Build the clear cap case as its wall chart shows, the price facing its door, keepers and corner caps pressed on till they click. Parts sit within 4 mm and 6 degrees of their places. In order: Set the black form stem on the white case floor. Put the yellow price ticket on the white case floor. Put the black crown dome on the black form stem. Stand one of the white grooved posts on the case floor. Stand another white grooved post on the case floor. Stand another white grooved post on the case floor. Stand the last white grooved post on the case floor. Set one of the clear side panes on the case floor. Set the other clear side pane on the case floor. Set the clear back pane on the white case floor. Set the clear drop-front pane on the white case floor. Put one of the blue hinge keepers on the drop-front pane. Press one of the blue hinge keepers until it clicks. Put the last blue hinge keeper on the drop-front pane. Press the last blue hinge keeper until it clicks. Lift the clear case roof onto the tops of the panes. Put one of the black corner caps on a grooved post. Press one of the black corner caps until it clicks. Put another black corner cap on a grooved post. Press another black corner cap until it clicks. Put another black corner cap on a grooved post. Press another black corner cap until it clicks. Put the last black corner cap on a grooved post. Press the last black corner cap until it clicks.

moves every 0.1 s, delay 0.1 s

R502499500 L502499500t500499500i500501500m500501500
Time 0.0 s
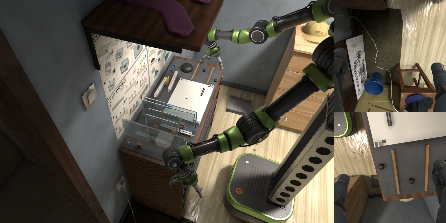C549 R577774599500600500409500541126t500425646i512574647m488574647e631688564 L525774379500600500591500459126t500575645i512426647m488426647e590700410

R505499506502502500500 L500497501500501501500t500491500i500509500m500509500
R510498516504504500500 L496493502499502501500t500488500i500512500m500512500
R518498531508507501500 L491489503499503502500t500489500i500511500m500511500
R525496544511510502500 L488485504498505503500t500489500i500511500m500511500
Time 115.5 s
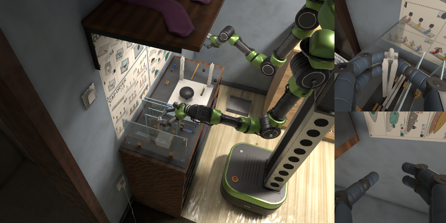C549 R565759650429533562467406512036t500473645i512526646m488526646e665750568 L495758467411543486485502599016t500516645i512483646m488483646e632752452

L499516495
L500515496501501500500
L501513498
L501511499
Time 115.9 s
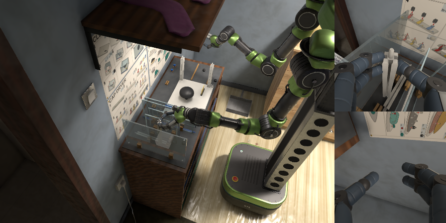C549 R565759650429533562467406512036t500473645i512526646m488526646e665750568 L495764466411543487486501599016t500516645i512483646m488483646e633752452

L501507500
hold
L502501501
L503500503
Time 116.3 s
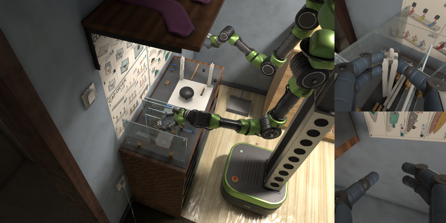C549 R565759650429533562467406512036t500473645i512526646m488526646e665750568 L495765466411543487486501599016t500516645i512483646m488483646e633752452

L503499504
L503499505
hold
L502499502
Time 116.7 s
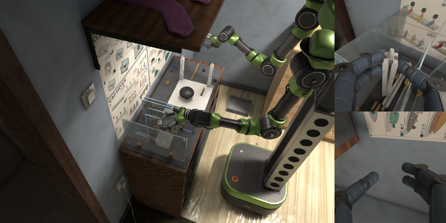C549 R565759650429533562467406512036t500473645i512526646m488526646e665750568 L495766467411543487486501599016t500516645i512483646m488483646e633752452

hold
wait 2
L502499501
L502499502
L502499503
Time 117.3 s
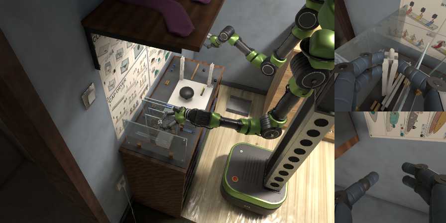C549 R565759650429533562467406512036t500473645i512526646m488526646e665750568 L495766468411543487486501599016t500516645i512484646m488483646e633752452

L502499503
hold
hold
hold
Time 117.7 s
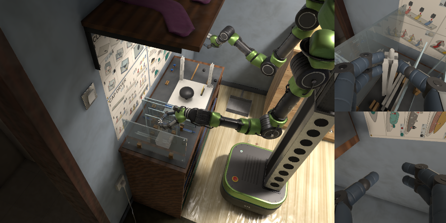C549 R565759650429533562467406512036t500473645i512526646m488526646e665750568 L496766469411543487486501599016t500516645i512484646m488483646e634752452

L501497497
L500493495
L500484495
L499476498
L493474504500503500500
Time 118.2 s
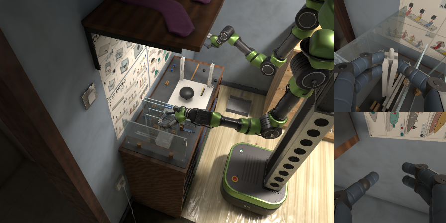C549 R565759650429533562467406512036t500473645i512526646m488526646e665750568 L496764468411543487486501599016t500516645i512483646m488484646e633752452

L486478509500506500500
L476486515500509500500
L470493519500512499500
L466497521500513499500
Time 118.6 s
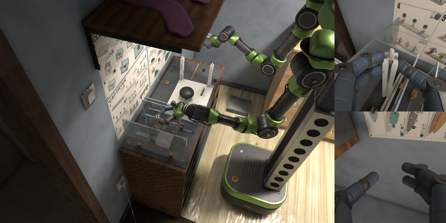C549 R565759650429533562467406512036t500473645i512526646m488526646e664750568 L490756471410543493493501600016t500516645i512483646m488484646e624751452

L465498521501514500500
L463499519501514500500
L462499516501515500500
L461500515500515499500
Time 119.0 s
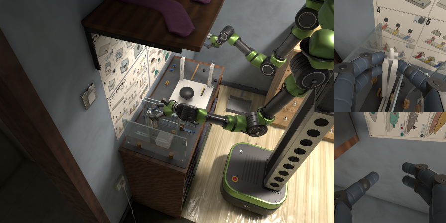C549 R565759650429533562467406512036t500473645i512526646m488526646e665750568 L477756478410544508509501600016t500516645i512483646m488484646e609746452

L461501514500515499500
L460501513500515499500
L461501512501514500500
L469505510501511500500
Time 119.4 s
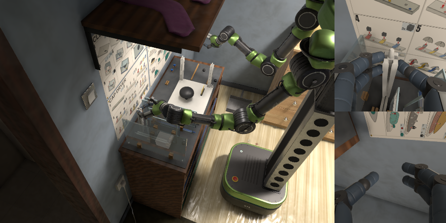C549 R565759650429533562467406512036t500473645i512526646m488526646e665750568 L465757483413545521524501597016t500516645i512483646m488484646e596740452

L479510508501508500500
L490509505
hold
hold
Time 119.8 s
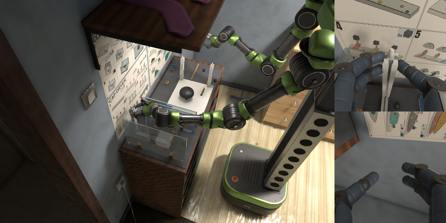C549 R565759650429533562467406512036t500473645i512526646m488526646e665750568 L456760486416544531535500594016t500516645i512484646m488484646e584732451

hold
hold
hold
L501500500
L502500500499500500500
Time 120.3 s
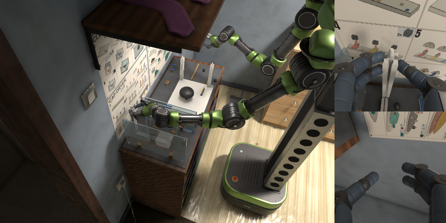C549 R565759650429533562467406512036t500473645i512526646m488526646e665750568 L456760486416544531535500594016t500516645i512483646m488484646e583731451

L502501500499500501500
L502503500
L501504499500500502500
L501505500
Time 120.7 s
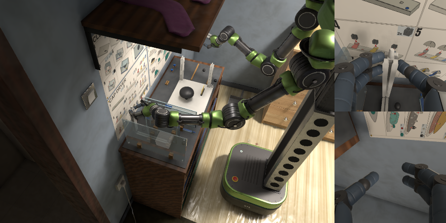C549 R565759650429533562467406512036t500473645i512526646m488526646e665750568 L456761486416544531535501594016t500516645i512483646m488484646e584731452

L501505499
L501506500
L501505500
L501505500
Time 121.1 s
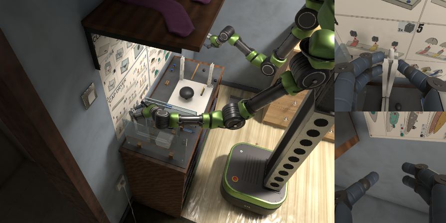C549 R565759650429533562467406512036t500473645i512526646m488526646e665750568 L456763486415543531535501594016t500516645i512483646m488484646e584731451

L501504500
hold
hold
hold
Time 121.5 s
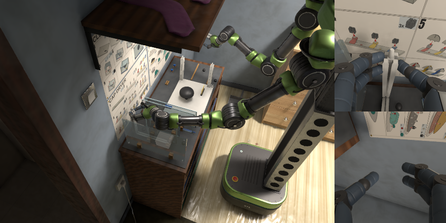C549 R565759650429533562467406512036t500473645i512526646m488526646e665750568 L456765486415543531535501594016t500516645i512483646m488484646e583731452

L508498497
L514498495
L519498493
L521497492
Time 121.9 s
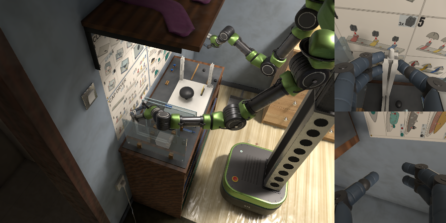C549 R565759650429533562467406512036t500473645i512526646m488526646e665750568 L458765485415543531535501594016t500516645i512484646m488484646e585732451

L521497492
L519498493
L513499495
hold
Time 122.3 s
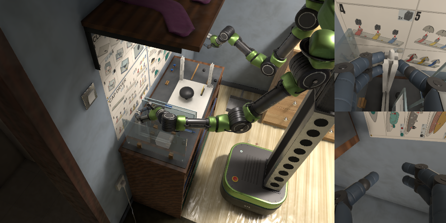C549 R565759650429533562467406512036t500473645i512526646m488526646e665750568 L464764483415543531535501594016t500517645i512484646m488484646e592737450

L503499499
hold
hold
L506499499
L511500497
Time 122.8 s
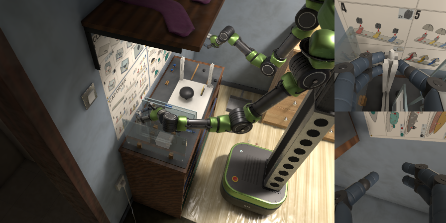C549 R565759650429533562467406512036t500473645i512526646m488526646e665750568 L465765483415543531535501594016t500517645i512484646m488484646e593738450

L517500495
L522500492
L527499490
L530500488
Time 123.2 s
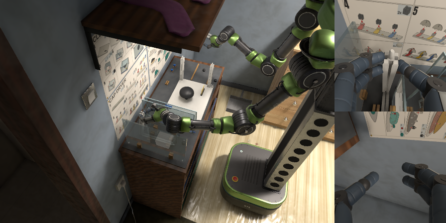C549 R565759650429533562467406512036t500473645i512526646m488526646e665750568 L471765481415543531535501594016t500517645i512484646m488484646e598741450

L532499488
L532499488
L530499489
L527500490
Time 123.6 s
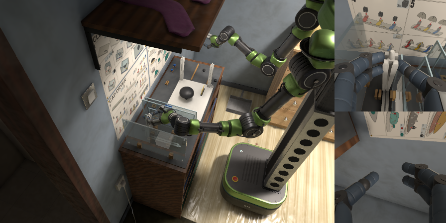C549 R565759650429533562467406512036t500473645i512526646m488526646e665750568 L481765477415543531535501594016t500517645i512484646m488484646e607745449

L518499493
hold
hold
hold
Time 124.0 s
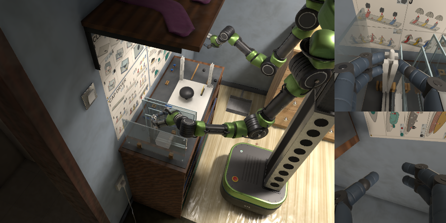C549 R565759650429533562467406512036t500473645i512526646m488526646e665750568 L487765475415543531535501594016t500517645i512484646m488484646e614748448

L506499498
L512499496
L520498492
L526498489
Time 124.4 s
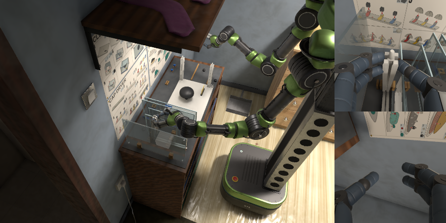C549 R565759650429533562467406512036t500473645i512526646m488526646e665750568 L489765474415543531535501594016t500517645i512484646m488484646e615748448

L530499488
L529499489
L521499493
L511499496
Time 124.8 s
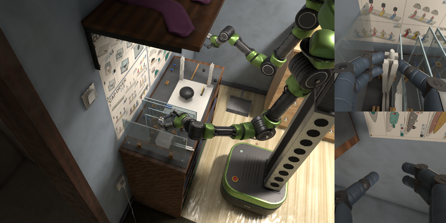C549 R565759650429533562467406512036t500473645i512526646m488526646e665750568 L498765471415543531535501594016t500517645i512484646m488484646e623750448

hold
hold
hold
hold
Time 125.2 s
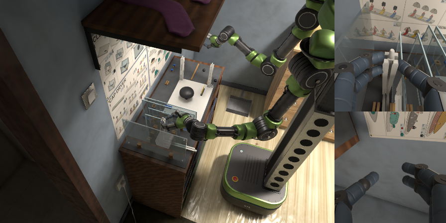C549 R565759650429533562467406512036t500473645i512526646m488526646e664750568 L499765470415543531535501594016t500517645i512484646m488484646e625751448

L500491500
L498482501
L497472501
L498466501
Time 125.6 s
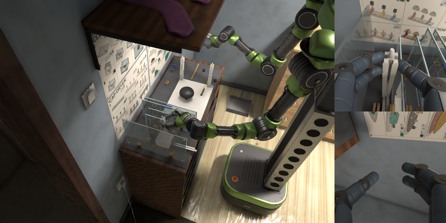C549 R565759650429533562467406512036t500473645i512526646m488526646e665750568 L499762470415543531535501594016t500517645i512484646m488484646e625751448

L500454500
L502444500500500501500
L503435499
L504432499
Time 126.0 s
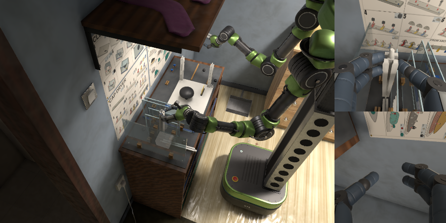C549 R565759650429533562467406512036t500473645i512526646m488526646e665750568 L498746471415543531535501594016t500517645i512484646m488484646e621750448

L504430499
L504431501501501500500t500477490
L504437513504501501500
L505446529507502501500
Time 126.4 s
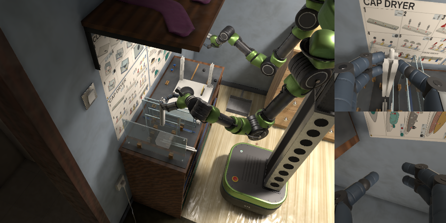C549 R565759650429533562467406512036t500473645i512526646m488526646e665750568 L499721471415542532535500594016t500517645i512484646m488484646e610747446

L507464550511502499500
L508481564515503498500
L508501571516503496500
L508516571514502496500
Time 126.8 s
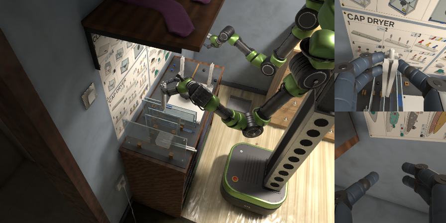C549 R565759650429533563467406512036t500473645i512526646m488526646e665750568 L501712487417539539537488592016t500517645i512484646m488484646e608746450

L506532564508501497500
L504546556500500498500
L502557547493500499500
L500564541489500500500
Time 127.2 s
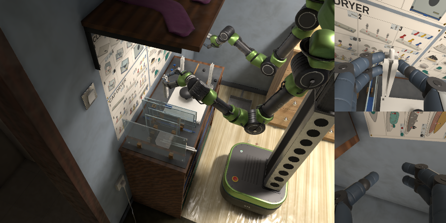C549 R565759650429533562467406512036t500473645i512526646m488526646e665750568 L502726511419540542537481591016t500517645i512484646m488484646e615748457

L499567537488499501500
L499566535488499501500
L500561531489499501500
L501553525490500500500
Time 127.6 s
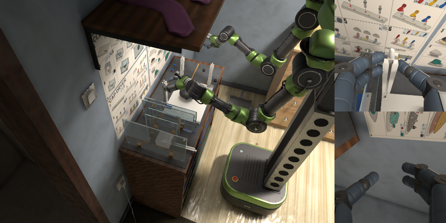C549 R565759650429533562467406512036t500473645i512526646m488526646e665750568 L501746522418545536536492593016t500517645i512484646m488484646e618749459

L501543516493500500500
L501533508
L501521502
hold
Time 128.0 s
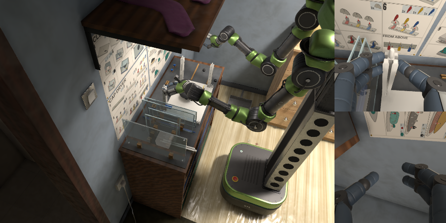C549 R565759650429533562467406512036t500473645i512526646m488526646e665750568 L501760527418547532536500593016t500517645i512484646m488484646e619749461

hold
hold
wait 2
L500498500
hold
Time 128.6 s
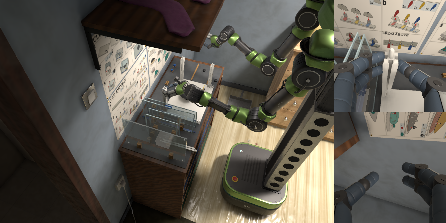C549 R565759650429533562467406512036t500473645i512526646m488526646e665750568 L501762527418547532536500593016t500517645i512484646m488484646e619749461

L499500500
L498501500
L498501500
L498501500
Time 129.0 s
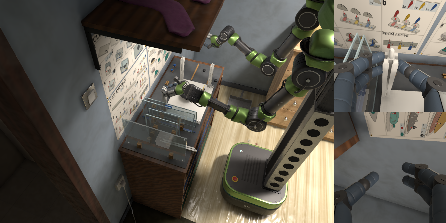C549 R565759650429533562467406512036t500473645i512526646m488526646e665750568 L500762528418547532536500593016t500517645i512484646m488484646e619749461

L499502500
L499503500
L500504500
L501505500
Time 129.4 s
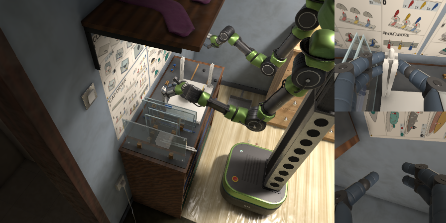C549 R565759650429533562467406512036t500473645i512526646m488526646e665750568 L499763528418547532536500593016t500517645i512484646m488484646e618749461

L501506499
L501506499
L501506499
L501505499
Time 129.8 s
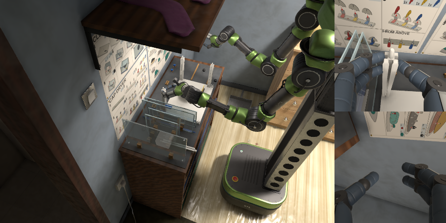C549 R565759650429533562467406512036t500473645i512526646m488526646e665750568 L499766528418547532536500593016t500517645i512484646m488484646e618749461

L501506499
hold
L501503499
hold
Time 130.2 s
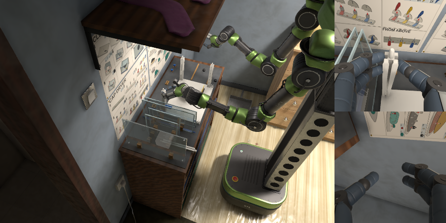C549 R565759650429533562467406512036t500473645i512526646m488526646e665750568 L499767528418547532536500593016t500517645i512484646m488484646e619749461

hold
hold
L504499499
L506499498t500482492i500514494m500516493
Lt500494498i500505498m500506498
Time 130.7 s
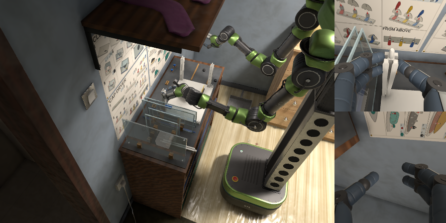C549 R565759650429533562467406512036t500473645i512526646m488526646e665750568 L499768528418547532536500593016t500517645i512484646m488484646e619749461

Lt500501500i500499500m500499500
Lt500502500i500498500m500498500
Lt500503500i500497500m500497500
Lt500504500i500496500m500496500
Lt500508500i500492500m500493500
